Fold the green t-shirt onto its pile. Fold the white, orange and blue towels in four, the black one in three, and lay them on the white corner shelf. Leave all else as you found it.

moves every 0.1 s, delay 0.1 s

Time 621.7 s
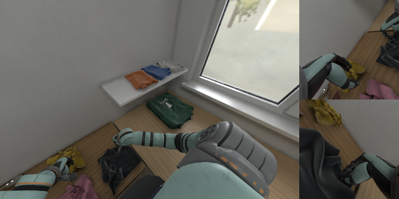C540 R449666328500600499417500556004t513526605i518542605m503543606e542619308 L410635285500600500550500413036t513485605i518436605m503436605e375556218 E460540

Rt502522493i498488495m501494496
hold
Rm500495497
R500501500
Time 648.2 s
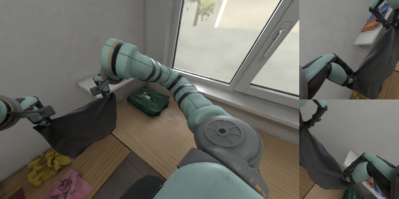C540 R457558327487598511425483563000t511530605i516542605m504542606e529558349 L424558297490598515555518418000t512472604i514459605m504460605e384513222 E460540

B493501437
B492501433
B492501429
Lt502482494 B491501425
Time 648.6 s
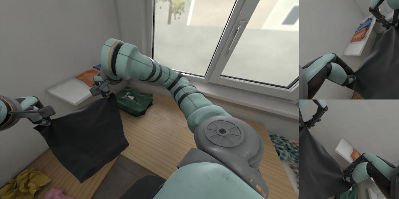C541 R457559326487599511425483563000t511529605i516541605m504542606e530557347 L424559296490598515555518418000t513472604i514459605m504460605e386512220 E460540

B491501422
R499499500 L499499500 B491501421
B491501419
B491501418
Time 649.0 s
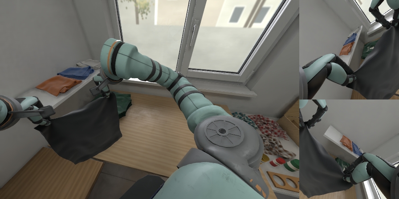C540 R457559326487599511425483563000t510529605i516541605m504542606e529557348 L424559296490598515555518418000t513472604i514458605m504460605e385513221 E460540

B490501418
B490501419
B491501419
B491501421
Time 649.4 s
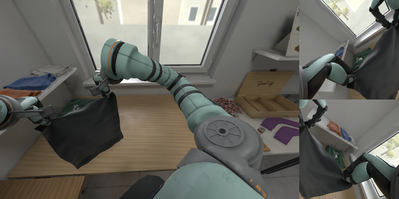C540 R457559326487599511425483563000t510529605i516541605m504543606e530557347 L424559296490598515555518418000t514472604i514458605m504460605e385512221 E460540

B491501424
Li502513495 B491501426
B492500429
B493500432
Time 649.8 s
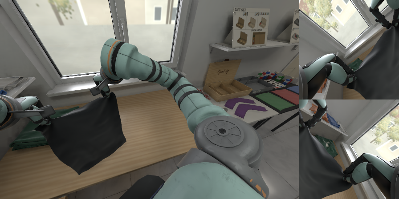C540 R457559326487599511425483563000t509529605i516540605m504543606e529557347 L424559296490598515555518418000t514472604i515458605m504461605e385513221 E460540

Lt500481493 B493501437
Li500513494 B493501443
B494500448
B494500453
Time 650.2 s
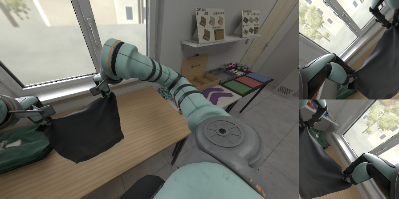C540 R457559326487599511425483563000t509529604i516540605m505543606e529557347 L424559296490598515555518418000t515472605i517459605m504461604e385513221 E460540

B495501459
B496501465
B497500472
B498500478
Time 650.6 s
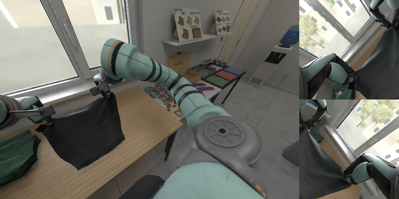C540 R457559326487599511425483563000t509529604i516540605m505543606e529557347 L424559296490598515555518418000t516472604i518459605m504461604e385513221 E460540

B498500485
B499500493
hold
hold
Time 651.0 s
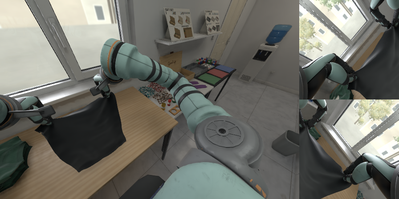C540 R457559326487599511425483563000t509529604i516540605m505543606e529557347 L424559296490598515555518418000t516472604i518459605m504461604e385513221 E460540

hold
E501500
E516500
E544500
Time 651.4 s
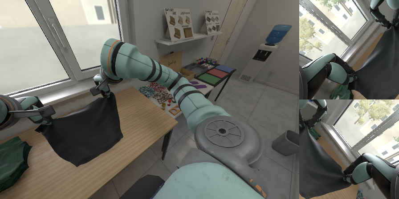C540 R457559326487599511425483563000t509529604i516540605m505543606e530557347 L424559296490598515555518418000t516472604i518459605m504461604e385513221 E460540

E577500
E603500
E615500
E607500
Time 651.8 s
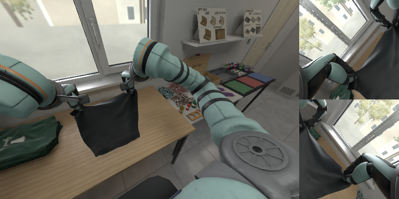C541 R485559334490599514445483582000t509529604i516540605m505543606e561557334 L445559314494598517530518406000t516472604i518459605m504461604e387513252 E476540

E582500
E548500
hold
hold
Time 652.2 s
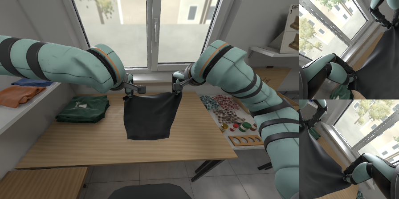C541 R527559331497599517481483597000t509529604i516540605m505543606e597557302 L482559328501598518492518402000t516472604i518459605m504461604e405513293 E498540

hold
hold
hold
hold
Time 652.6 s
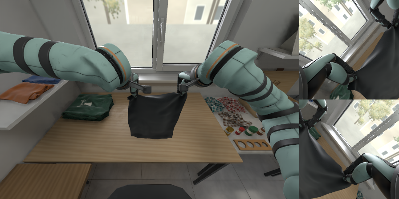C541 R529558330497599517483483597000t509529604i516540605m505543606e599557300 L485559328502598518489518402000t516472604i518459605m504461604e407513296 E500540

hold
hold
hold
hold
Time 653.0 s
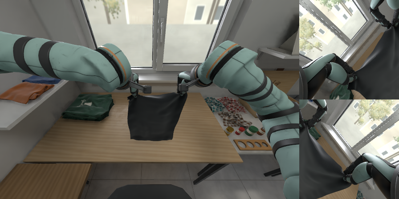C541 R529558330497599517483483597000t509529604i516540605m505543606e599557300 L485559328502598518489518402000t516472604i518459605m504461604e407513296 E500540

hold
hold
hold
hold
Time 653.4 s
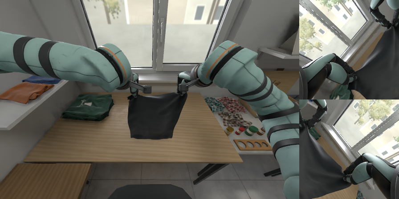C541 R529558330497599517483483597000t509529604i516540605m505543606e599557300 L485559328502598518489518402000t516472604i518459605m504461604e407513296 E500540

hold
hold
hold
hold
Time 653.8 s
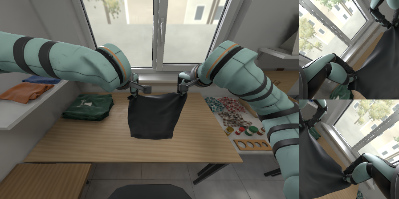C541 R529558330497599517483483597000t509529604i516540605m505543606e599557300 L485559328502598518489518402000t516472604i518459605m504461604e407513296 E500540

hold
hold
hold
hold
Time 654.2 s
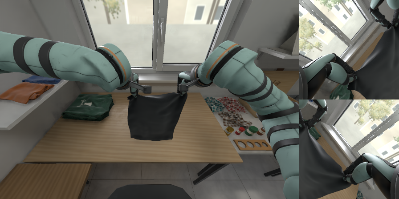C541 R529558330497599517483483597000t509529604i516540605m505543606e599557300 L485559328502598518489518402000t516472604i518459605m504461604e407513296 E500540

hold
hold
hold
hold
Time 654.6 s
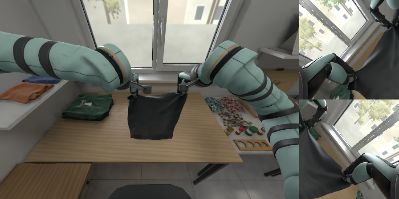C541 R529558330497599517483483597000t509529604i516540605m505543606e599557300 L485559328502598518489518402000t516472604i518459605m504461604e407513296 E500540

hold
hold
R499500495499501500500 L498503496499500500500
R498502492498502500500 L495508493
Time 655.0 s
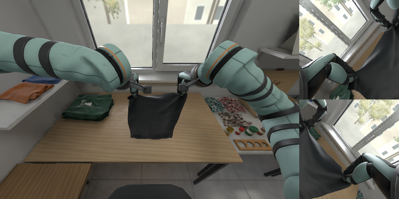C541 R529558330497599517483483597000t509529604i516540605m505543606e599557300 L485559328502598518489518402000t516472604i518459605m504461604e407513296 E500540

R497505489498503500500 L493514491498501500500
R496508486497503500500 L492518489497501501500
R497512485496504500500 L493522488496501501500
R498516484496505499500 L495526487496501500500
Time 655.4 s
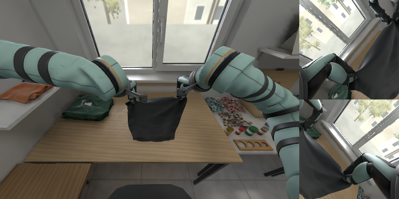C541 R528561326497599514487486598000t509529604i516540605m505543606e600553299 L482565325501599515488515402000t516472604i518459605m504461604e404515296 E500540

R498519484496503499500e501501500 L497528486496500500500
R499522485496500500500e501514499 L499528485496500500500
R500526487497500500500e502520498 L500528487497500501500
R501528491497500500500e500525497 L500529491497500501500
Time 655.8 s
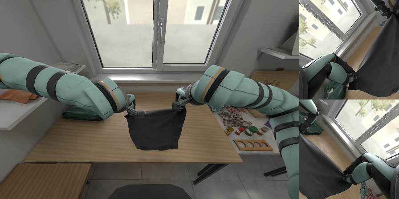C541 R528571319499600508491492599000t509529604i516540605m505543606e601553299 L481578319501600509487509401000t516472605i518459605m504461604e405520298 E500540

R500529498497500500500 L500529498497500500500
R500529506 L500529506498500500500
R500526513499500500500 L499527512
R500524518e493542490 L499525516
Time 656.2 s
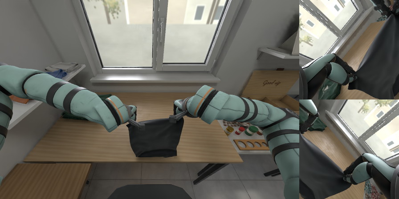C541 R527584319499600504492496600000t509529604i516540605m505543606e600566297 L481591318501600505487505401000t516472605i518459605m504461604e406529303 E500540

R500522521e491543488 L500521520
R500519523 L500518522501500500500
R500517525502500500500 L499517524502500500500
R500516526503500500500 L499516526
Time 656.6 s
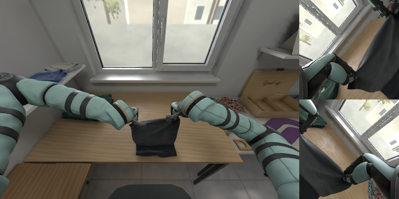C541 R528595328499600503492497600000t509529604i516540605m505543606e597583292 L481602327500600504488504401000t516472605i518459605m504461604e406539304 E500540

R500515527 L500515526502500500500
R500515527502500500500 L500514526503500499500
R501516526503500500500 L500515526503500499500
R501517525504500500500 L500516524503500500500
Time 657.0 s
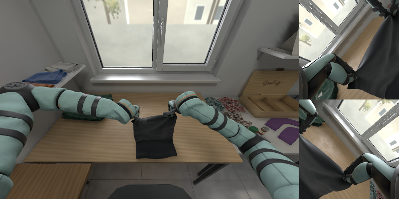C541 R528603340499600505492495600000t509529604i516540605m505543606e593591290 L482609339501600507488507401000t516472605i518459605m504461604e406546306 E500540

R501517525504500501500 L500517524503500500500
R500517525504500501500 L500517524504500499500
R500518525504500500500 L499517523504500499500
R500518525504500500500 L499517523503500499500
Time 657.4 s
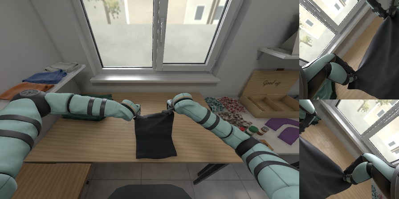C541 R528611352498600509492491599000t509529604i516540605m505543606e591594289 L482618350501599510488510401000t516472605i518459605m504461604e409554306 E500540

R501517525 L500516524503500499500
R501517525503500501500 L500516524504500500500
R500517525505500501500 L500516524504500500500e512512503
R500517525505499500500 L500516523504500499500e511512502
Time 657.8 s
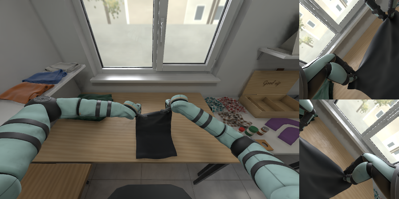C541 R528620363498599513492487599000t509529604i516540605m505543606e589595289 L482626361502599514488514402000t516472604i518459605m504461604e412561307 E500540

R501517525505499500500 L500516523505500499500e511514501
R501517525505500501500 L499516524505500500500
R500517525505500501500 L499516524505500499500
R500517525505500501500 L500515523505500499500
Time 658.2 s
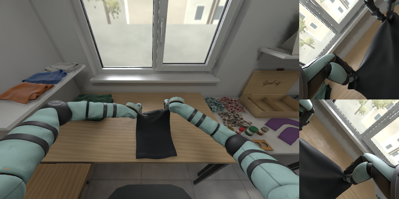C541 R528629375498598519491481598000t509529604i516540605m505543606e584595291 L482635371502598519488519403000t516472604i518459605m504461604e418566308 E500540

R501517525505500501500 L500514523505500500500
R501517525505500500500 L500514524505500499500
R500516525505500500500 L500515524505500499500
R500516525505500501500 L499514523505500500500
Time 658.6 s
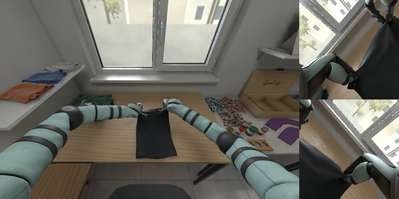C541 R528638387497597525491475596000t509529604i516540605m505543606e577595294 L483643382503597525488526404000t516472604i518458605m504461604e425573308 E500540

R500514523504500501500 L499512521505500500500
R500512519504501500500 L500511518504500499500
R501508515 L499508514503500499500
R501504510503500500500 L499503510
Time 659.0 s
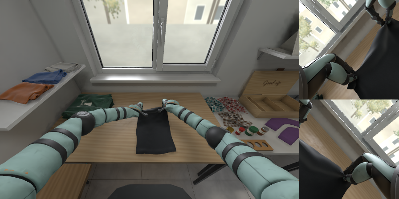C541 R528646397497595530492470595000t509530604i516540605m505543606e566593298 L483650392504595530488531406000t516471604i518458605m504461604e435580306 E500540

R500501505 L500500504502500500500
R500498500 L500498500
hold
hold
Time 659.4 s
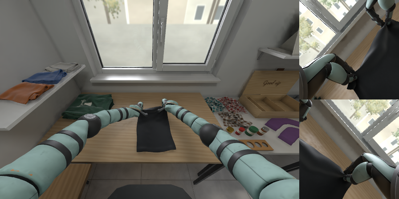C541 R528648400497595532492468594000t509530604i516540605m505543607e561591300 L483651395504594532488533406000t516471604i518458605m504461604e439582306 E500540

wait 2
L499498498
R500497497 L499497497
hold
R501498498
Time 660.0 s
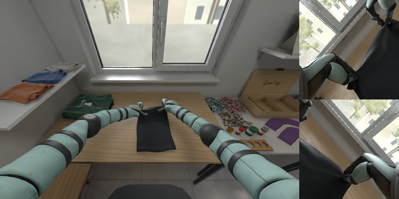C541 R528648400497595532492468594000t509530604i516540605m505543607e562591300 L483651395504594533488533406000t516471604i518458605m504461604e439582306 E500540

hold
hold
hold
R500496494 L500497495
R500494490501500500500 L499496491501499500500e492497501
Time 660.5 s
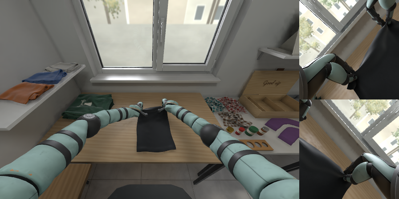C541 R529647400497595532492468594000t509530604i516540605m505543607e562591300 L483651394504594533488533406000t516471604i518458605m504461604e439582306 E500540

R500492486502499500500 L499494488502499500500
R500492483502499501500 L499493485502500500500
R500492479502499501500e521510489 L499494483502499500500
R501494477503499500500e521511487 L499495481503499500500
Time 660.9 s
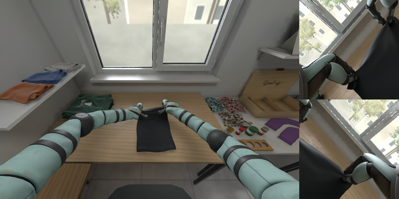C541 R528645394496594534491465593000t509530604i516540605m505543607e570596296 L482649389504593535489535407000t516471604i518458605m504461604e432580306 E500540

R501497476504499500500 L499497481504499499500
R501498476504499501500 L500499481504499499500
R501499476504499501500 L501499482504499500500
R502501475504499500500 L501500482504498500500
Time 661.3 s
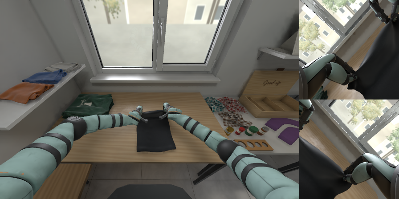C541 R529643384495592540490460591000t509530604i516540605m505543607e579602288 L482648381504591541491541409000t516471604i518458605m504461604e425583304 E500540

R502501475504499500500 L501500482504498499500e494508494
R502502476504499501500 L501501482505499499500e495508494
R502506477505499501500 L501504482505499500500
R502509478505500501500 L501505483504499500500
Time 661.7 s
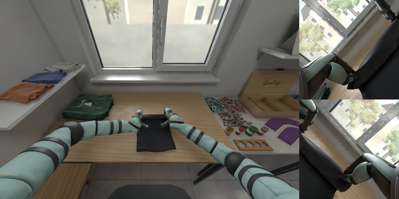C541 R530645374493589546490454588000t509530604i516540605m505543607e584608279 L483649374504588547494547412000t516471604i518458605m504461604e421587301 E500540

R502512480504500500500 L500507484504499500500
R501513481504500500500e502511482 L500508485505499500500
R501514481504500501500e501510482 L501509486505499500500
R502515482504500501500e499511481 L501509487504500500500
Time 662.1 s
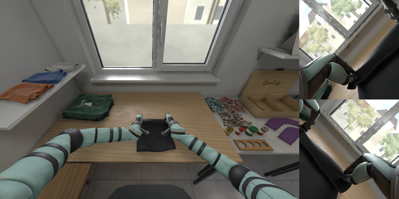C541 R530651365493586551490448585000t509530604i516540605m505543607e585614269 L483653368503585553495553415000t516471604i518458605m504461604e420593297 E500540

R502514485504500500500e497510483 L501509488503500500500
R502513488503500500500e497508486 L500508490503500500500
R501510491502500500500e497505490 L500506493
R501507493502500500500 L500504495502500500500
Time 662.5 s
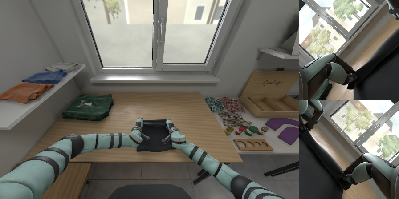C541 R531657360493583555490444582000t509530604i516540605m505543607e585618262 L484657364503582557495557418000t516471604i518458605m504461604e421598294 E500540

R500504495
R500500498
hold
hold
R500497501 L499497500
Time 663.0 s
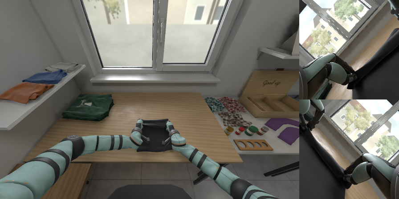C541 R531659358492582557490443582000t509530604i516540605m505543607e584620259 L484658363503582558495558419000t516471604i518458605m504461604e421599293 E500540

R500495503499500500500 L499496502499500500500
R501493505 L499495504498499500500
R501492506499500499500 L499494505498499500500
R500493508498500499500 L500495506498500500500
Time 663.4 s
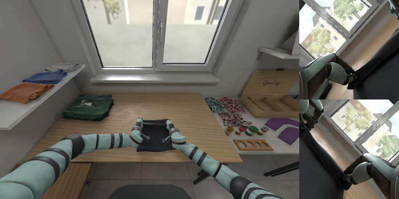C541 R531657360493583556490444582000t509530604i516540605m505543607e584619261 L484657364503583556496556417000t516471604i518458605m504461604e421598294 E500540

R500494509 L499496507498500500500
R500497509 L499497507
R500498510 L499498506e505495505
R500499509 L499500506e505496504
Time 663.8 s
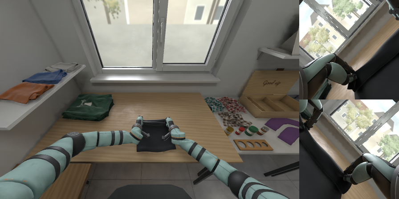C541 R531656365493584554490445583000t509530604i516540605m505543607e584617265 L484656367503584554496554416000t516471604i518458605m504461604e422597295 E500540

R500501507 L499501505501500500500e505499502
R500504501502500500500 L499502500502500500500
R500505495503499500500 L499503495502500500500
R500504493 L499503494502500500500
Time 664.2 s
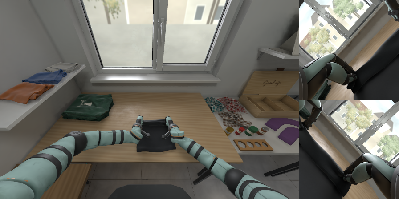C541 R531658367493583556490444582000t509530604i516540605m505543607e582617267 L484657369503583556496556417000t516471604i518458605m504461604e424596296 E500540

R500502494501500500500 L499501495
R501501496 L499500497
hold
hold
